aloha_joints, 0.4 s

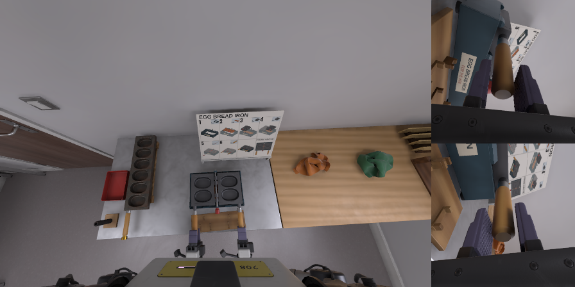R joints -16 26 -86 77 -106 -94 -149, 75 -130 88, 100 5 0, -1 13 99, 31. L joints -18 20 -85 74 -104 -98 48, 64 104 88, 100 5 0, -1 20 98, 31. Torso joints 752. Base. Head 0 69. Camera 216 0 915, 36 0 -93, 0 -100 0
[-0.311, 0.357, -1.479, 1.288, -1.816, -1.712, 0.844, 0.33, -0.284, 0.457, -1.495, 1.348, -1.843, -1.637, -2.599, 0.33, 0.752, 0.000, 0.000, 0.000, -0.001, 1.199]

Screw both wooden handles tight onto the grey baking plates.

[-0.311, 0.359, -1.478, 1.293, -1.813, -1.707, 0.914, 0.20, -0.287, 0.460, -1.489, 1.357, -1.843, -1.629, -2.676, 0.19, 0.752, 0.000, 0.000, 0.000, -0.001, 1.199]
